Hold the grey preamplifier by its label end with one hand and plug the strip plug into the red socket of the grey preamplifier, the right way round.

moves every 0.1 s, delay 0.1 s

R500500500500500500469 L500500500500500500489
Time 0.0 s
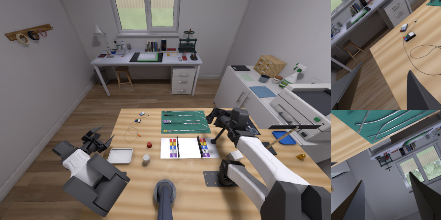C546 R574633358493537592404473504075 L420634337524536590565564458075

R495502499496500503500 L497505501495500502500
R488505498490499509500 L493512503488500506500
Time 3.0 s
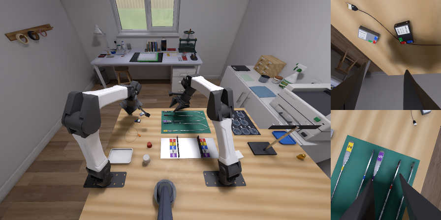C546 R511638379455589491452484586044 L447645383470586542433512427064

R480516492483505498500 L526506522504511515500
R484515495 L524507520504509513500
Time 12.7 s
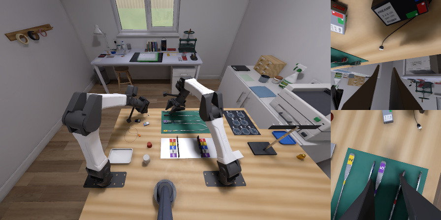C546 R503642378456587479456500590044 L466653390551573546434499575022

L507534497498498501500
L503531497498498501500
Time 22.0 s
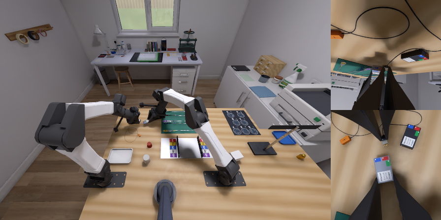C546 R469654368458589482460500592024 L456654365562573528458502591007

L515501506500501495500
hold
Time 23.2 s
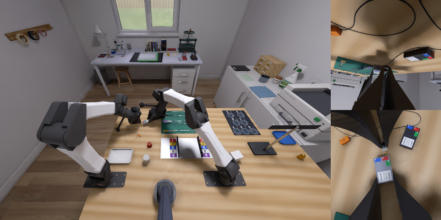C546 R469654368458589483460499592024 L458654365564572528458502591007

hold
R497496503
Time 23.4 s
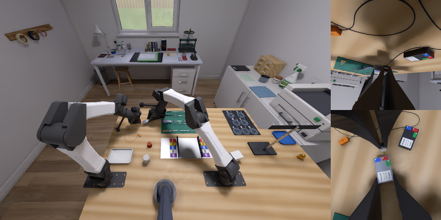C546 R469654369458589483460498592024 L458654365564572528459502591007

hold
R497497500500502500500 L500499502501500500500
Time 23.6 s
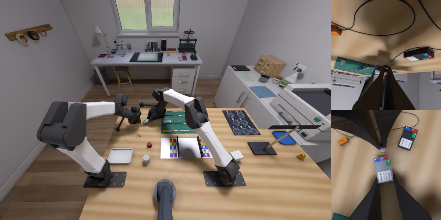C546 R468654369457589484460498592024 L458654365564572528459502591007

R495498498498503499500
R495498497498504499500
R494498497497504499500 L500498501
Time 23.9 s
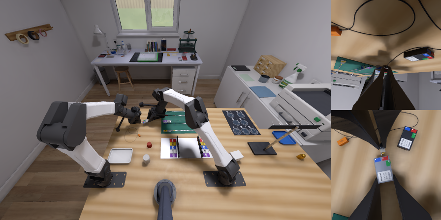C546 R468654369457589484461498592024 L458654365564572528458502591007

R495498497498503499500
R496498498499501499500
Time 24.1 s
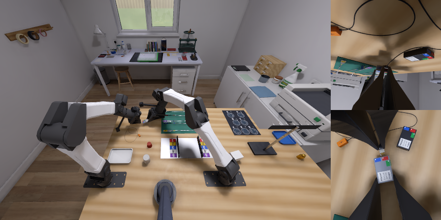C546 R468654369457589484462499593024 L458654365564572528458502591007

hold
hold
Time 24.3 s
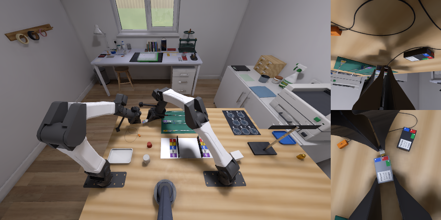C546 R467654369457589483463500593024 L458654365564572528458502591007

hold
hold
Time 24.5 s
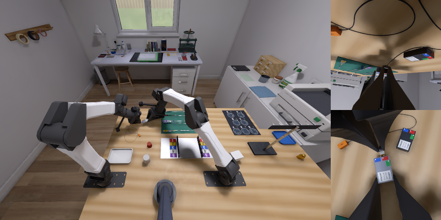C546 R467653369457589484463499593024 L458654365564572528458502591007

R500502501501500499500 L497498503502500500500
R502502504502501498500 L494498504503500501500
R503502505503501498500 L493498505
L493498505
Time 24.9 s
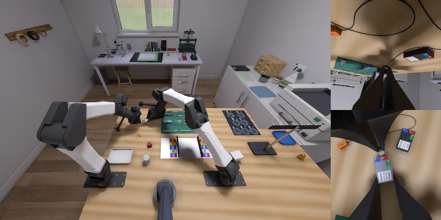C546 R467653369457589484463499593024 L458654366564572528458502591007

R502501504
hold
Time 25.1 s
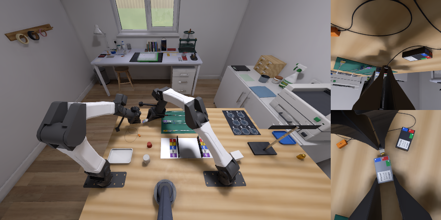C546 R468653369458589485464499593024 L457654366564572528458501591007

R500500502 L497499503
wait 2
R500499501502498500500 L500496502502501498500
R500498500503496501500 L501495501502503496500
hold
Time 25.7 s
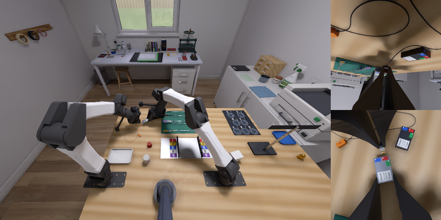C546 R468653369458590485463499593024 L457654366564572529458501591007

R500498500502497501500 L500496502502502497500
hold
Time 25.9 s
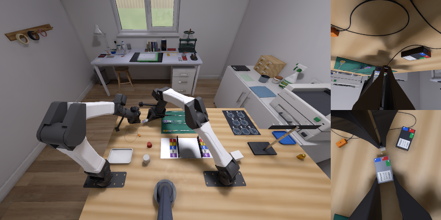C546 R468653369458590485462498593024 L457654366565571528459501591007

hold
R497498499 L502497501501501499500
R496497497 L503498501501501500500
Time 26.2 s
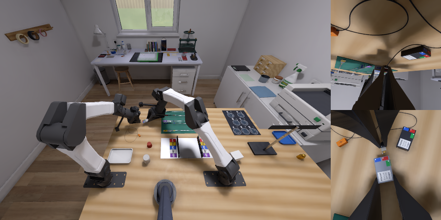C546 R468653369458590485462498592024 L457654366565570528460501592007

R496497497 L504498501
R496497497 L505497500
hold
R496497497 L503498501
hold
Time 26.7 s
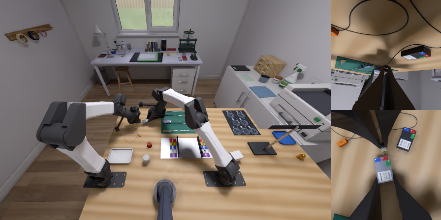C546 R468653369458590485461498592024 L457654366565570528460501592007

L503498501
hold
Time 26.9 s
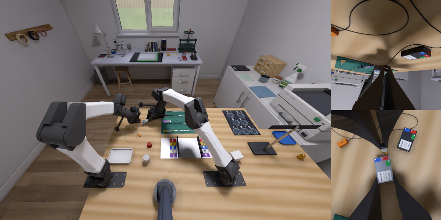C546 R467653369458590485461498592024 L457654366565570528460501592007

hold
R494495497500498502500 L506496502500499497500
R492494495500498503500 L508493503499497495500
